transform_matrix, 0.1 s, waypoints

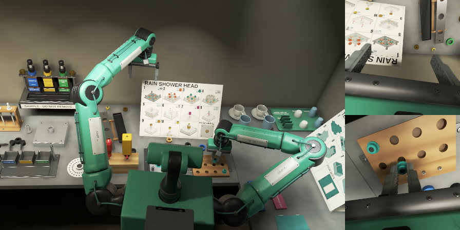R 425 -227 62, 1 0 -100, 0 100 0, 16. L 643 162 351, 0 0 -100, 0 100 0, 110. Base. Camera -611 53 1306, 73 -3 -69, 5 -99 9
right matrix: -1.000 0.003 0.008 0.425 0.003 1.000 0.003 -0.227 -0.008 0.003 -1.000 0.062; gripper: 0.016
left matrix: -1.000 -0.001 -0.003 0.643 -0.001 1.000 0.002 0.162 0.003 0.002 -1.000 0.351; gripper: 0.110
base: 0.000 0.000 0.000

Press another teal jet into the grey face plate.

right matrix: -1.000 -0.005 0.000 0.423 -0.005 1.000 0.002 -0.188 0.000 0.002 -1.000 0.095; gripper: 0.000
left matrix: -1.000 0.000 -0.002 0.643 0.000 1.000 0.000 0.163 0.002 0.000 -1.000 0.351
base: 0.000 0.000 -0.001
